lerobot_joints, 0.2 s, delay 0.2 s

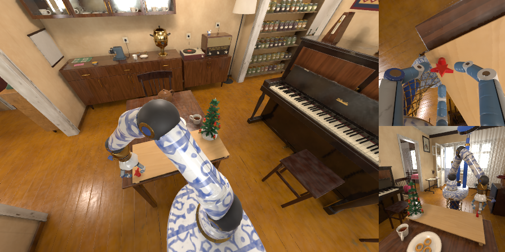R joints -33 34 14 105 -12 42 110, 389 318 105, 0 0 -100, 56 -83 0, 53, tips 0 -34 146, 30 17 147, -30 18 146. Torso joints 514. Base. Head -18 47. Camera 16 127 779, 65 -21 -73, -31 -95 0
{"j1.pos": -33.1, "j2.pos": 34.4, "j3.pos": 14.0, "j4.pos": 105.0, "j5.pos": -11.9, "j6.pos": 42.2, "j7.pos": 109.7, "grip.pos": 37, "thumb_x.pos": 0.0, "thumb_y.pos": -34.3, "thumb_z.pos": 146.5, "index_x.pos": 30.0, "index_y.pos": 17.3, "index_z.pos": 146.5, "middle_x.pos": -30.1, "middle_y.pos": 17.6, "middle_z.pos": 146.4, "t1.pos": 514.4, "forward.pos": 0.0, "left.pos": 0.0, "turn_left.pos": 0.0, "pan.pos": -17.9, "tilt.pos": 47.0}

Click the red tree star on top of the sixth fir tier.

{"j1.pos": -34.7, "j2.pos": 39.6, "j3.pos": 12.1, "j4.pos": 105.7, "j5.pos": -13.3, "j6.pos": 36.1, "j7.pos": 110.8, "grip.pos": 38, "thumb_x.pos": 0.0, "thumb_y.pos": -34.5, "thumb_z.pos": 146.4, "index_x.pos": 30.2, "index_y.pos": 17.4, "index_z.pos": 146.4, "middle_x.pos": -30.2, "middle_y.pos": 17.9, "middle_z.pos": 146.4, "t1.pos": 514.4, "forward.pos": 0.1, "left.pos": 0.0, "turn_left.pos": 0.0, "pan.pos": -18.0, "tilt.pos": 46.9}
